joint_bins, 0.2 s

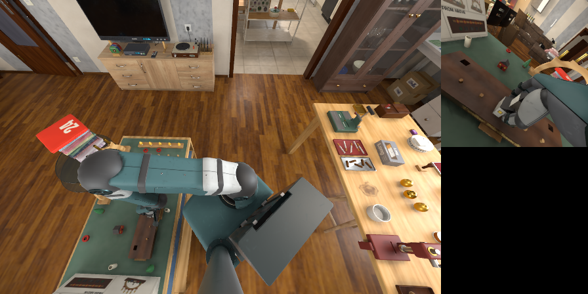R joints -54 60 123 -40 8, 303 372 835, -7 5 -100, 67 74 -1, 28, tips 15 24 125, 24 67 125, 6 68 125. Torso joints 777. Base. Camera -9 131 1711, 38 -31 -87, -63 -77 0

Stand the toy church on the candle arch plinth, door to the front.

128 128 128 128 128 96 128 126 128 128 131 128 128 131 128 128 128 128 128
